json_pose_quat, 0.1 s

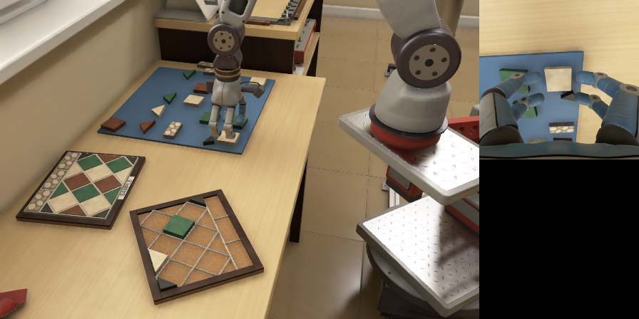R 652 -250 39, 0 0 -100, 70 72 0, 47, tips 19 -32 131, 18 32 130, -18 31 130, -18 -32 130. Base. Camera 1085 645 670, -37 -72 -59, -89 46 0
{"arm": {"position": [0.652, -0.250, 0.039], "rotation": [0.001, -0.376, -0.927, -0.001], "gripper": 0.047, "thumb": [0.019, -0.032, 0.131], "index": [0.018, 0.032, 0.130], "middle": [-0.018, 0.031, 0.130], "ring": [-0.018, -0.032, 0.130]}, "base": [0.000, 0.000, 0.000]}

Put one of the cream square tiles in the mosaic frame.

{"arm": {"position": [0.650, -0.250, 0.034], "rotation": [0.001, -0.371, -0.928, -0.001], "middle": [-0.018, 0.032, 0.130]}}
